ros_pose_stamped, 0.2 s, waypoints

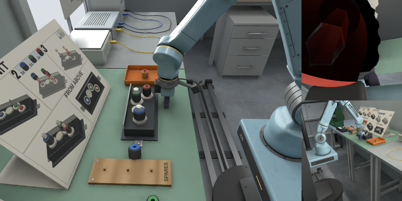R 468 -78 13, 1 1 -100, 0 -100 -1, 15. Camera 499 474 491, 3 -77 -64, -100 -3 -1
pose: {position: {x: 0.4680, y: -0.0777, z: 0.0134}, orientation: {x: -1.000, y: 0.000, z: -0.005, w: 0.003}}
gripper: {position: 0.0147}

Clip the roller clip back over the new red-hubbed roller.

pose: {position: {x: 0.4680, y: -0.0777, z: 0.0194}, orientation: {x: -1.000, y: -0.001, z: -0.006, w: 0.004}}
gripper: {position: 0.0009}
